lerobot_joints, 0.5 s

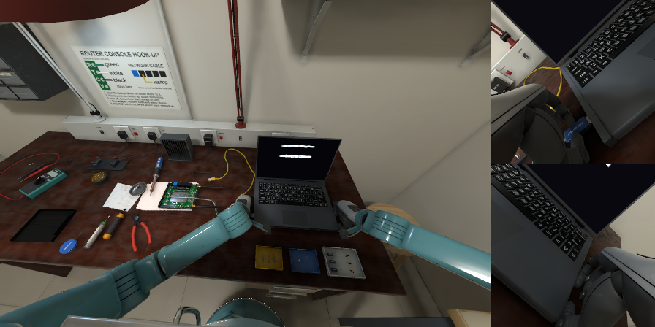R joints 31 65 -60 114 17 -50 66, 439 -317 751, 0 0 -100, 100 -1 0, 10, tips 16 27 107, 17 68 108, 6 35 76. L joints 27 11 -55 102 -9 -82 57, 441 24 749, 1 -2 -100, -100 0 -1, 4, tips 18 -32 107, 18 -60 109, 6 -41 64. Torso joints 287. Base. Head 3 47. Camera 156 5 1342, 68 4 -73, 6 -100 0
{"right_j1.pos": 31.1, "right_j2.pos": 65.4, "right_j3.pos": -59.9, "right_j4.pos": 113.5, "right_j5.pos": 17.5, "right_j6.pos": -49.8, "right_j7.pos": 66.4, "right_grip.pos": 10, "right_thumb_x.pos": 16.4, "right_thumb_y.pos": 26.5, "right_thumb_z.pos": 106.9, "right_index_x.pos": 17.2, "right_index_y.pos": 67.8, "right_index_z.pos": 107.5, "right_middle_x.pos": 6.0, "right_middle_y.pos": 34.8, "right_middle_z.pos": 76.0, "left_j1.pos": 26.6, "left_j2.pos": 10.6, "left_j3.pos": -55.4, "left_j4.pos": 102.0, "left_j5.pos": -9.4, "left_j6.pos": -82.0, "left_j7.pos": 57.2, "left_grip.pos": 4, "left_thumb_x.pos": 17.7, "left_thumb_y.pos": -31.8, "left_thumb_z.pos": 106.9, "left_index_x.pos": 18.4, "left_index_y.pos": -60.1, "left_index_z.pos": 108.6, "left_middle_x.pos": 5.5, "left_middle_y.pos": -40.7, "left_middle_z.pos": 63.8, "t1.pos": 286.8, "forward.pos": 0.0, "left.pos": 0.0, "turn_left.pos": 0.0, "pan.pos": 3.4, "tilt.pos": 46.7}

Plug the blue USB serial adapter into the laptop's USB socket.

{"right_j1.pos": 31.1, "right_j2.pos": 65.4, "right_j3.pos": -59.9, "right_j4.pos": 113.6, "right_j5.pos": 17.5, "right_j6.pos": -49.7, "right_j7.pos": 66.4, "right_grip.pos": 10, "right_thumb_x.pos": 16.8, "right_thumb_y.pos": 26.9, "right_thumb_z.pos": 106.1, "right_index_x.pos": 17.0, "right_index_y.pos": 67.6, "right_index_z.pos": 107.6, "right_middle_x.pos": 6.0, "right_middle_y.pos": 35.0, "right_middle_z.pos": 75.3, "left_j1.pos": 27.1, "left_j2.pos": 10.2, "left_j3.pos": -55.6, "left_j4.pos": 101.2, "left_j5.pos": -8.6, "left_j6.pos": -80.7, "left_j7.pos": 56.4, "left_grip.pos": 0, "left_thumb_x.pos": 19.6, "left_thumb_y.pos": -49.7, "left_thumb_z.pos": 96.6, "left_index_x.pos": 21.7, "left_index_y.pos": -42.8, "left_index_z.pos": 97.4, "left_middle_x.pos": 5.5, "left_middle_y.pos": -40.6, "left_middle_z.pos": 63.7, "t1.pos": 286.8, "forward.pos": 0.0, "left.pos": 0.1, "turn_left.pos": 0.0, "pan.pos": 3.3, "tilt.pos": 46.7}
